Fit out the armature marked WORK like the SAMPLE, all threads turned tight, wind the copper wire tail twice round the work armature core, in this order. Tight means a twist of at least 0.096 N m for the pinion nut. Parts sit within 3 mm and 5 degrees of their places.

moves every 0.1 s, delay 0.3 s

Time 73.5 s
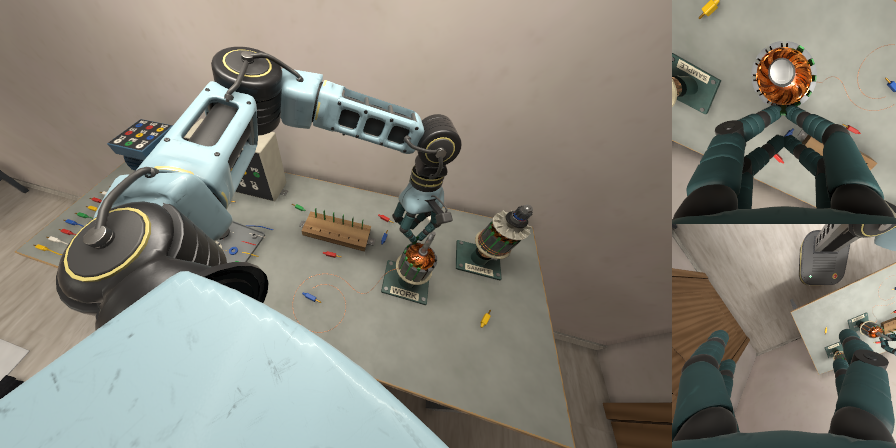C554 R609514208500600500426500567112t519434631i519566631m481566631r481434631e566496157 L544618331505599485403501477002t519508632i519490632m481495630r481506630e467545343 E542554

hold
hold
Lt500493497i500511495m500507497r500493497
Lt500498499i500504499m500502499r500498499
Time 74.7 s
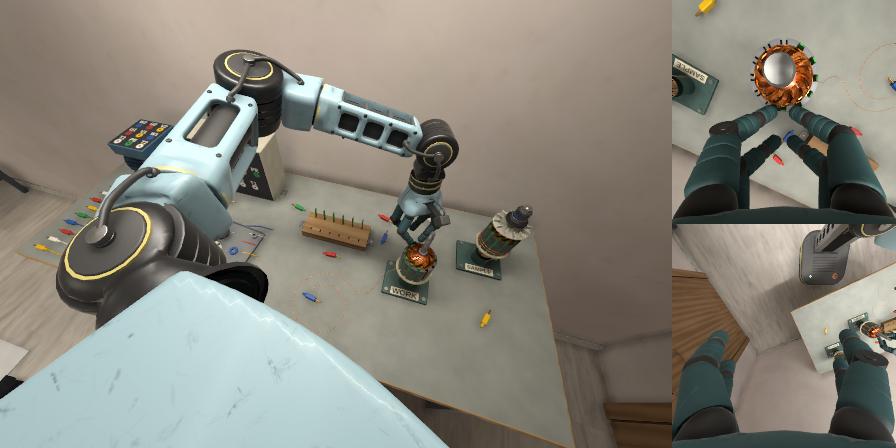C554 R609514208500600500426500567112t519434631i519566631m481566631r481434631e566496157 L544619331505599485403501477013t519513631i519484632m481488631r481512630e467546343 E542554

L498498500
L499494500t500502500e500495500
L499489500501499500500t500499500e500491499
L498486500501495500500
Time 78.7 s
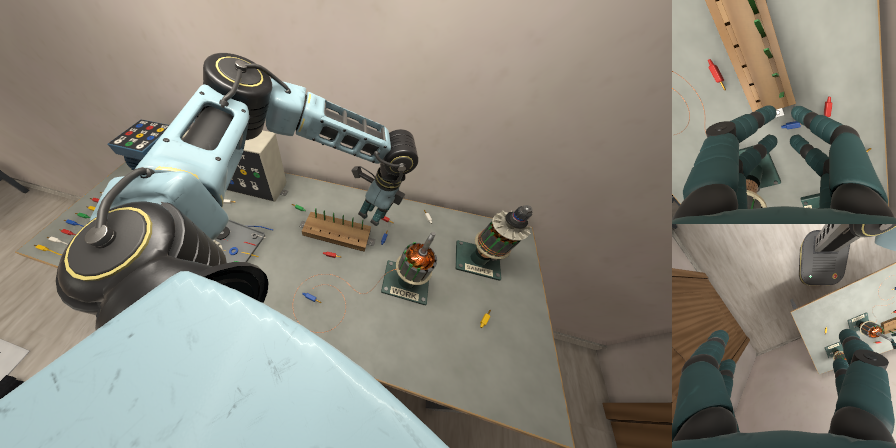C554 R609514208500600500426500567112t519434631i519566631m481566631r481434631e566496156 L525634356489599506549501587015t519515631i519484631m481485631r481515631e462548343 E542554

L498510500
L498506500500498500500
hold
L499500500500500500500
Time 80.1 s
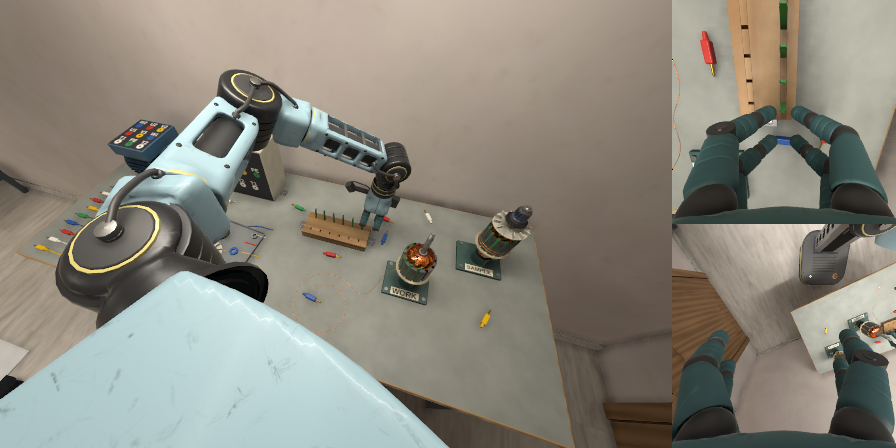C554 R609514208500600500426500567112t519434631i519566631m481566631r481434631e566496156 L524644357488599503530500595010t519513631i519486631m481486631r481513631e464553343 E542554

Lt500500499i500500499m500504501r500495500
Lt500501499i500500499m500504500
Lm500505500
Lt500495499i500507498m500504498r500496498
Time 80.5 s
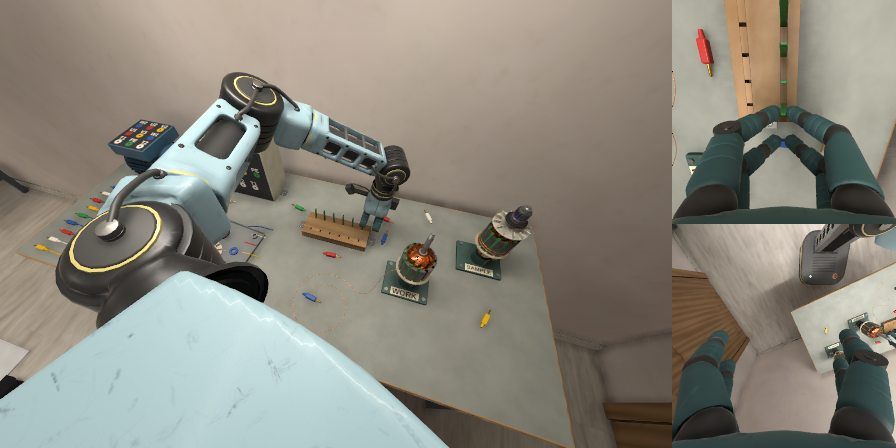C554 R609514208500600500426500567112t519434631i519566631m481566631r481434631e566496156 L524645357488599504530500595004t519509632i519489632m481491631r481507631e464553343 E542554

Lt500492498i500512496m500508496r500491495
Lt500491497i500514495m500510495r500488494
L499497499
L499493499i500513494
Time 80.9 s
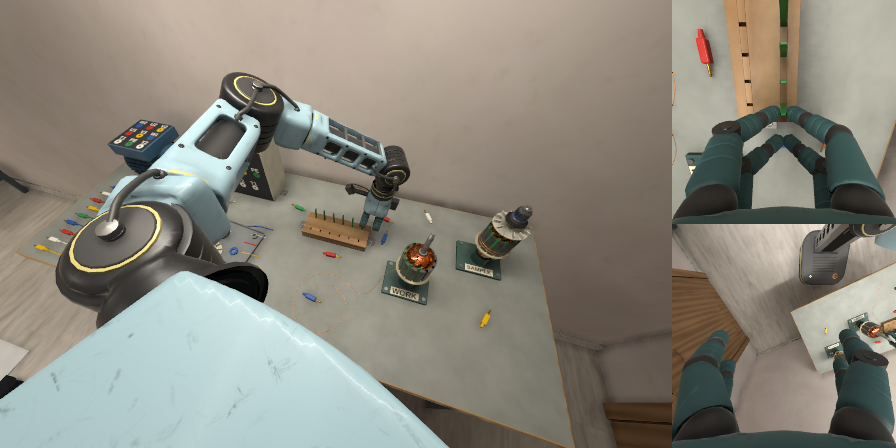C554 R609514208500600500426500567112t519434631i519566631m481566631r481434631e566496156 L524645357488599503530500595004t519509631i519489631m481493631r481506631e464553343 E542554

L499485499
L500477496500501500500
L501466490500505500500
L503458481500509500500e493479500
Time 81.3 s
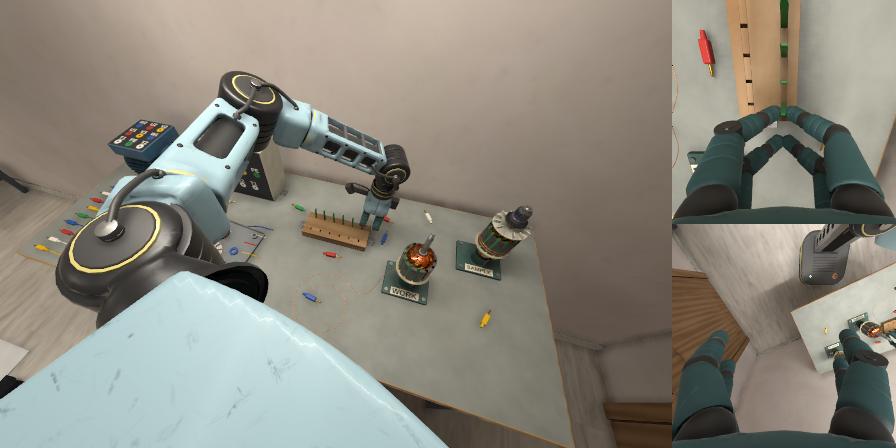C554 R609514208500600500426500567112t519434631i519566631m481566631r481434631e566496156 L524643357489599504530500595002t519508631i519490631m481493631r481505631e463552343 E542554

L504451470500515501500e494474499
L506447460500520501500
L507445452500524502500
L508445447500526502500
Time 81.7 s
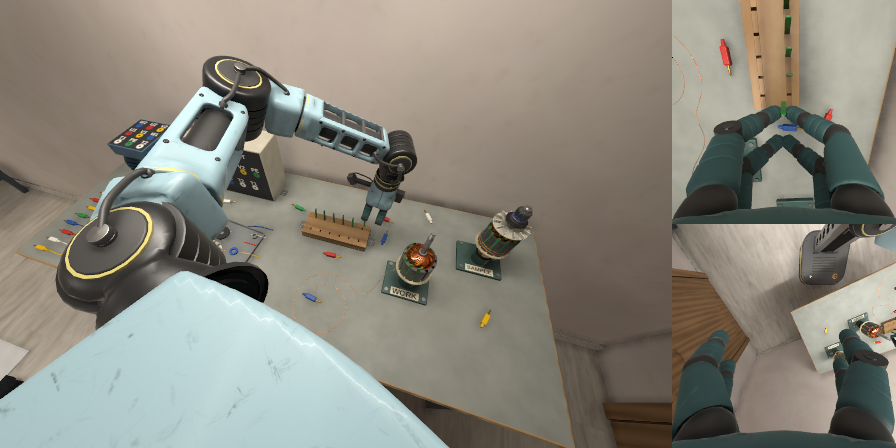C554 R609514208500600500426500567112t519434631i519566631m481566631r481434631e566496156 L525629351489599505539500592002t519508631i519490631m481493631r481505631e460545343 E542554

L508446445500527502500
L509447445500528501500
L513453446500528501500
L518463449500528502500
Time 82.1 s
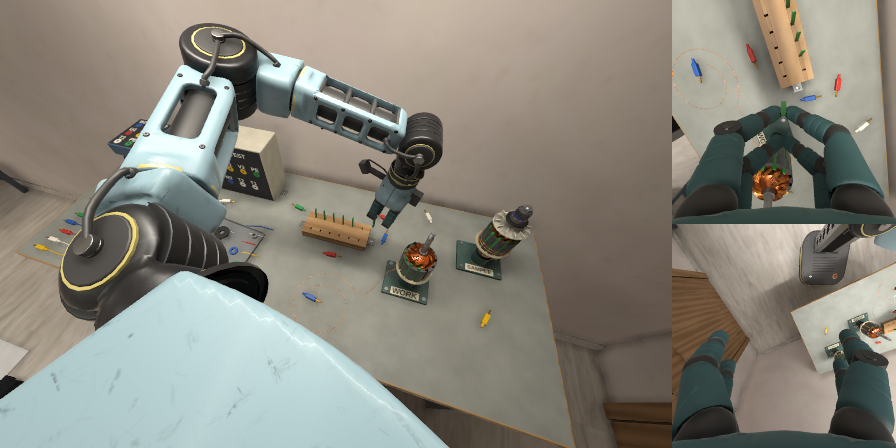C554 R609513208500600500426500567112t519434631i519566631m481566631r481434631e566496157 L528609334490599509565499576002t519508631i519490631m481493631r481505631e461536342 E542554

L527479453500527502500e542484489
L536495458500527501500
L539512465500524500500
L538524472500520500500
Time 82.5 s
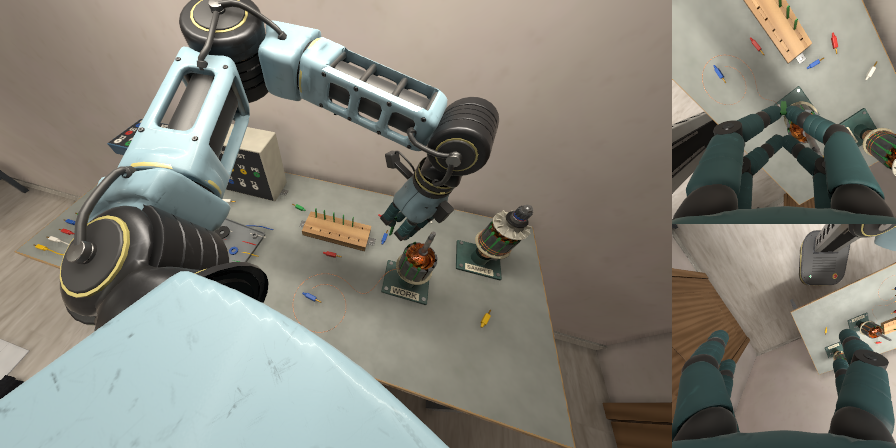C554 R609513208500600500426500567112t519434631i519566631m481566631r481434631e566496157 L535596316492599514587500550002t519508631i519490631m481493631r481505631e470529339 E542554

L529528481500515500500
L519527488500510499500
L509521494
L503514498
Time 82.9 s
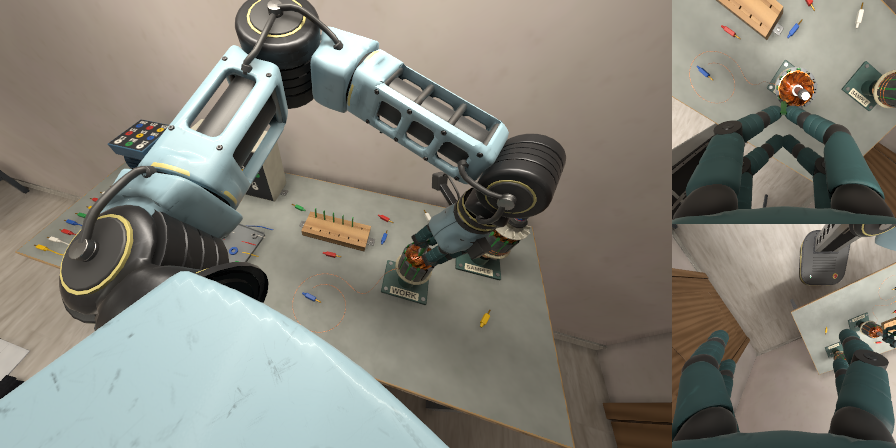C554 R609514208500600500426500567112t519434631i519566631m481566631r481434631e565496157 L547601307494599516596501528002t519508631i519490631m481493631r481505631e483530336 E542554

L499507500
L499503500
hold
hold
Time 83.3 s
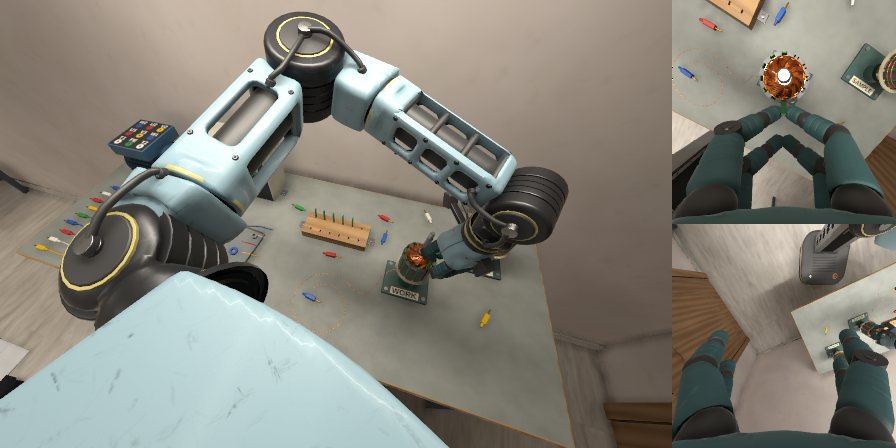C554 R609514208500600500426500567112t519434631i519566631m481566631r481434631e565496157 L551608304496599516597500522002t519508631i519490631m481493631r481505631e490534334 E542554

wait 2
L498502500
L498504500
L498506499
L498507499
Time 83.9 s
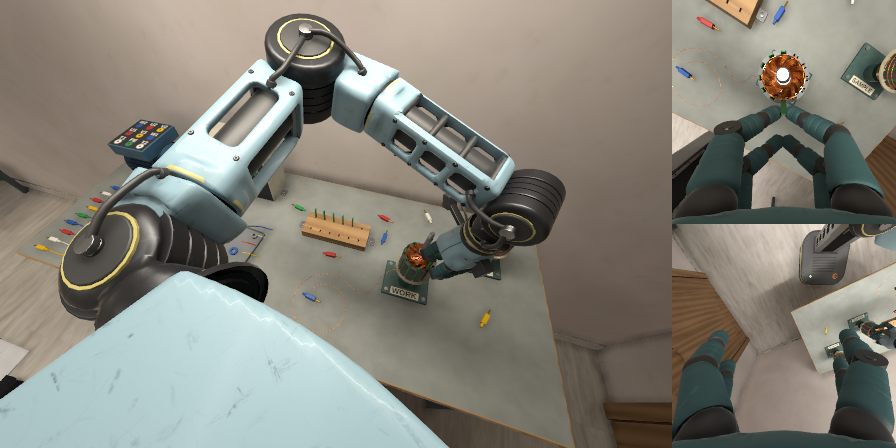C554 R609514208500600500426500567112t519434631i519566631m481566631r481434631e566496157 L551608304496599516598500522002t519508631i519490631m481493631r481505631e490534334 E542554

L498507500
L498507500
L499506500
L499506500
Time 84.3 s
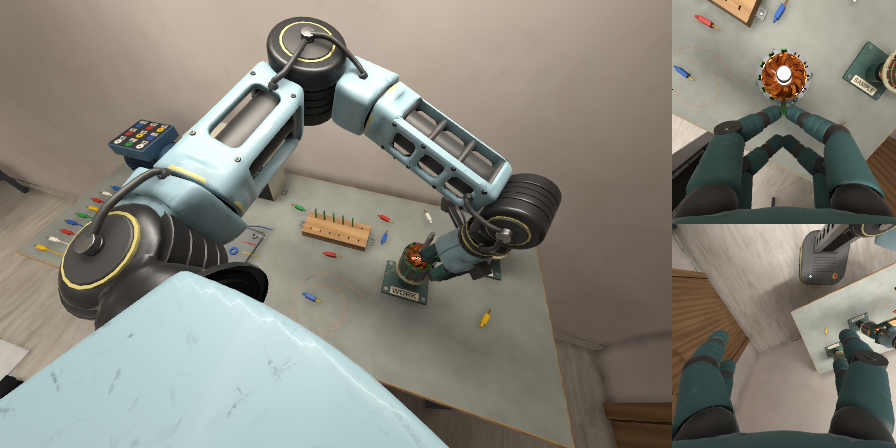C554 R609514208500600500426500567112t519434631i519566631m481566631r481434631e566496157 L551610304496599516598500522002t519508631i519490631m481493631r481505631e490535334 E542554

L499506500
L498506500
L498506500
L498507500
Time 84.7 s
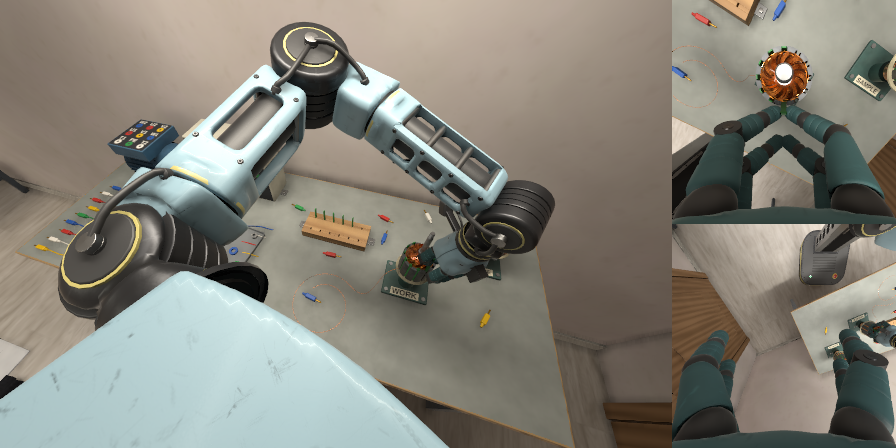C554 R609514208500600500426500567112t519434631i519566631m481566631r481434631e566496157 L551613304496599516597500522002t519508631i519490631m481493631r481505631e491537334 E542554

L499507500
L499507500
L499506500
L498506500
